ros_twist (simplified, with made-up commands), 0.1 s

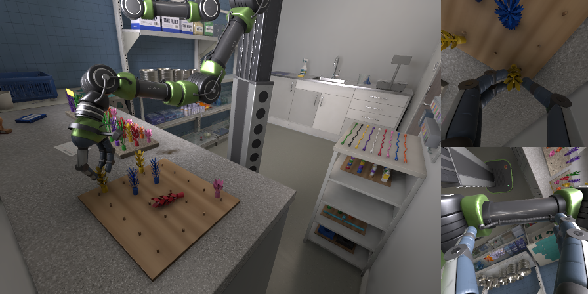R 258 -222 1550, 0 0 -100, 100 0 0, 126, tips 0 -75 146, 12 74 147, -12 74 147. L 646 455 993, 0 -1 -100, 56 83 -1, 22, tips 0 20 145, 12 -19 147, -12 -19 147. Base. Camera 558 1020 1324, -40 -80 -45, -91 41 6

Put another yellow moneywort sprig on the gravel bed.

right_twist: {linear: {x: 0.000, y: 0.000, z: 0.000}, angular: {x: 0.00, y: 0.00, z: 0.00}}
right_gripper: {position: 0.126}
right_thumb: {thumb_x: 0.000, thumb_y: 0.000, thumb_z: 0.000}
right_index: {index_x: 0.000, index_y: 0.000, index_z: 0.000}
right_middle: {middle_x: 0.000, middle_y: 0.000, middle_z: 0.000}
left_twist: {linear: {x: 0.000, y: 0.000, z: 0.000}, angular: {x: 0.00, y: 0.00, z: 0.00}}
left_gripper: {position: 0.006}
left_thumb: {thumb_x: 0.000, thumb_y: 0.009, thumb_z: -0.009}
left_index: {index_x: 0.000, index_y: 0.000, index_z: 0.000}
left_middle: {middle_x: 0.000, middle_y: -0.012, middle_z: -0.004}
cmd_vel: {linear: {x: 0.000, y: 0.000}, angular: {z: 0.00}}
